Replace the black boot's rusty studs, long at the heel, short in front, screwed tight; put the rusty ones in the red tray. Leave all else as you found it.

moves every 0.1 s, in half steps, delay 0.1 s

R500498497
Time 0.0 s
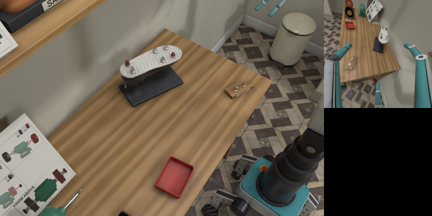C555 R595686511425557466464509593175t500404700i583548700m417548700e699715521

B500503500
B500512500
R498496494 B499524500
B499536500
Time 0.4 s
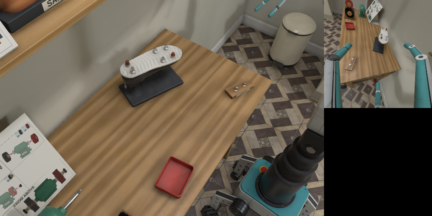C555 R594686510425556465464510593175t500404700i583548700m417548700e698716519

B499546500
B499554500
B498560500
B498563500
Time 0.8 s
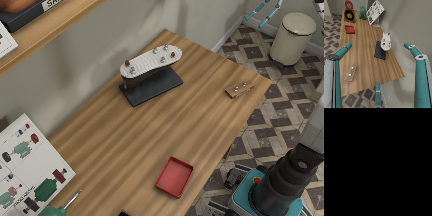C555 R580686492425557466464509593175t500404700i583548700m417548700e686715505

B498564500
B498563500
B498560500
B499555500
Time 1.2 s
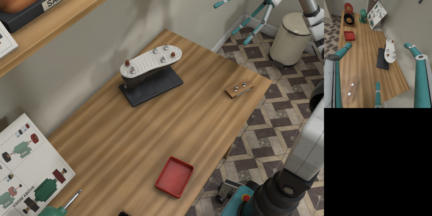C555 R563685469425557466464509593175t500404700i583548700m417548700e670715482

B499548500
B499539500
B499529500
B500518500
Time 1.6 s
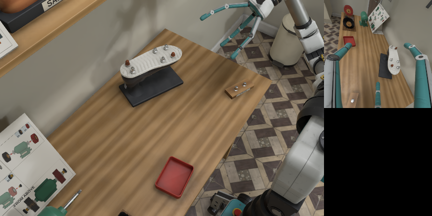C555 R551685453425557466464509593175t500404700i583548700m417548700e657716465

hold
hold
hold
hold
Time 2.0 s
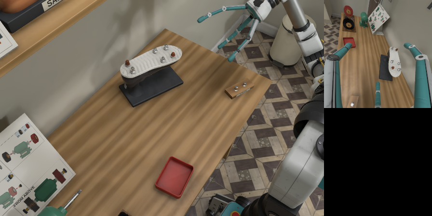C555 R550686452425557466464509593175t500404700i583548700m417548700e655716461

hold
hold
hold
hold
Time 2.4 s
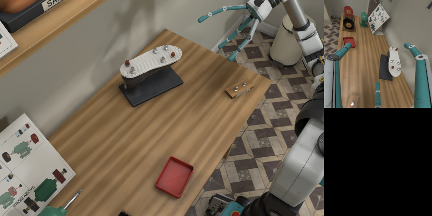C555 R550686452425557465464510593175t500404700i583548700m417548700e654716461

hold
hold
R492496493t500504500i497498500m503498500
R487496493t500509500i492495500m508495500
R487496493t500512500i490494500m510494500
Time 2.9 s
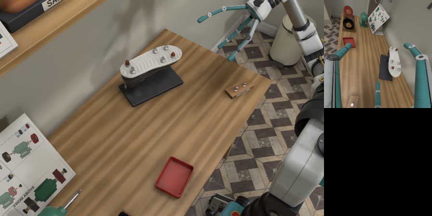C555 R549685451425557466464509593175t500406700i581547700m419547700e654715461

Rt500511500i490495500m510495500
Rt500511500i490495500m510495500
Rt500511500i490495500m510495500
Rt500511500i491494500m509494500
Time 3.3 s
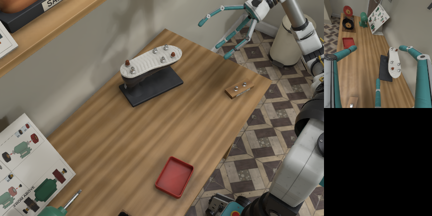C555 R548685451425557466464509593144t500422700i568539700m432539700e653715462

Rt500511500i491494500m509494500
Rt500511500i491494500m509494500
Rt500511500i490495500m510495500
R499494493t500511500i490495500m510495500
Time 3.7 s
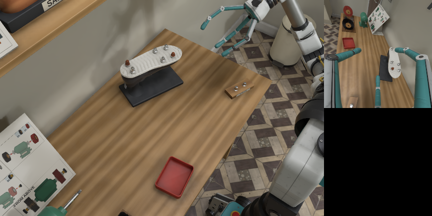C555 R548685451425557466464509593116t500436700i556532700m444532700e653715462

Rt500511500i490495500m510494500
Rt500511500i490494500m510494500
Rt500512500i490494500m510494500
Rt500512500i490494500m510494500
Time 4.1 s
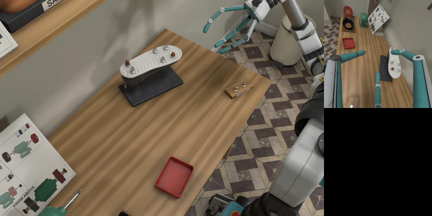C555 R548685450425557466464509593087t500450700i544526700m456525700e653715462

Rt500512500i490494500m510494500
Rt500512500i490494500m511494500
Rt500512500i489494500m511494500
Rt500513500i489494500m511494500
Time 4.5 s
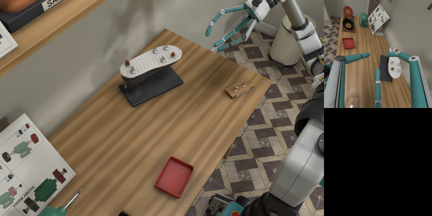C555 R548685450425557466464509593058t500466700i531518700m469518700e653715462

R496496495t500511500i489494500m511494500
R491496495t500506500i495497500m505497500
R481496492499500498500t500503500i495497500m504497500
R473496491i498498500
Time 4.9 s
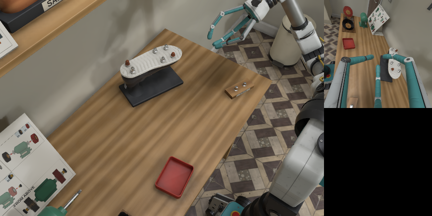C555 R547685450425557466464509593033t500478700i520512700m480512700e653714463

R465494487498500497500m502499500
R457492483498500497500
R448492482498502497500e471480518
R440492478499502496500e467476520
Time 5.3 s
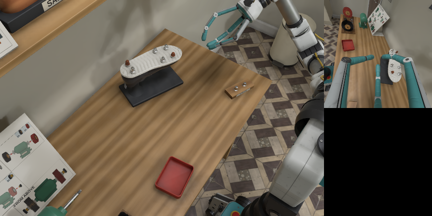C555 R541684448427558465464512593029t500479700i518510700m482511700e649712465

R436492476498502494500e466468521
R432492474499504493500e462464522
R428494472499504493500e462458522
R428496472501506492500e462452522
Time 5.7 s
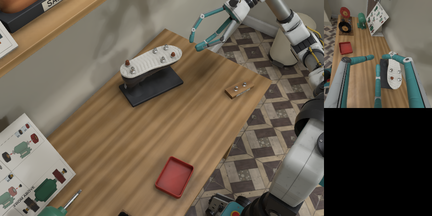C555 R530684445429561465466514593029t500479700i518510700m482511700e641706469

R426498473501508492500e466446521
R429502477504510492500e469442519
R431504480505510491500e471436518
R435506485507512489500e472432516
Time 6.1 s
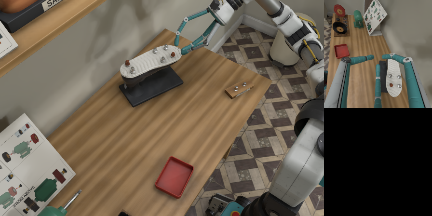C555 R517684441431565469471514595029t500479700i518510700m482511700e633697473

R440508488508514491500e478428514
R446510496508516491500e483428511
R452510504509518493500e489428509
R456510511511518491500e489426506
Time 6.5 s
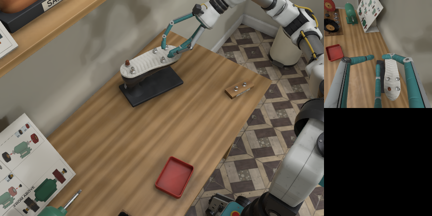C555 R507687440433571478480512597029t500479700i518510700m482511700e628684475

R462512517512518493500e492432503
R469510522511518494500e497430500
R475510527512520496500e504438499
R482506532510518497500e508440497
